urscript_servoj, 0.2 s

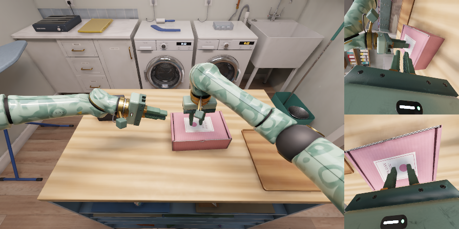R joints 63 15 -57 81 103 -133 -82, 516 -95 99, 1 0 -100, -5 100 0, 28. L joints 85 41 -106 93 -19 34 -19, 493 32 164, 7 -94 -34, -2 34 -94, 10. Torso joints 378. Base. Head 0 47. Camera 132 0 554, 68 0 -73, 0 -100 0
servoj([1.0988, 0.2690, -0.9913, 1.4184, 1.7980, -2.3207, -1.4378]) # right
rq_move(191) # right
servoj([1.4914, 0.7182, -1.8538, 1.6177, -0.3372, 0.5983, -0.3336]) # left
rq_move(232) # left
set_torso([0.378])
set_base([0.000, 0.000, 0.0000])
set_head([-0.0011, 0.8210])

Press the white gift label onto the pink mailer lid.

servoj([1.1189, 0.2087, -0.9585, 1.2720, 1.7171, -2.2731, -1.5600]) # right
set_base([0.000, 0.000, 0.0002])
